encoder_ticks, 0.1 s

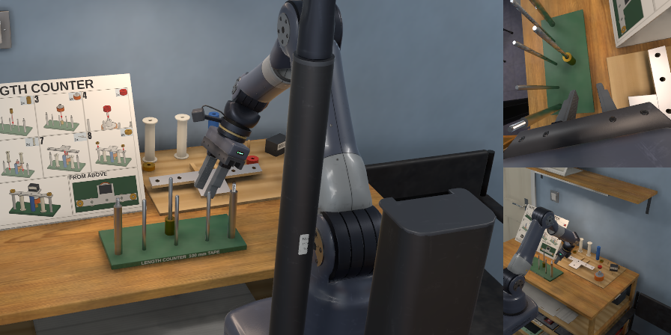R joints 1 43 83 30 64 -115, 520 94 946, -10 45 -89, 99 15 -4, 38. Torso joints 525. Base. Camera -951 588 1805, 82 -33 -46, -35 -94 6
2058,2541,2989,2389,2780,742,38,525,0,0,2048

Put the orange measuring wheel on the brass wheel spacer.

2100,2531,2976,2340,2746,856,38,525,0,0,2048
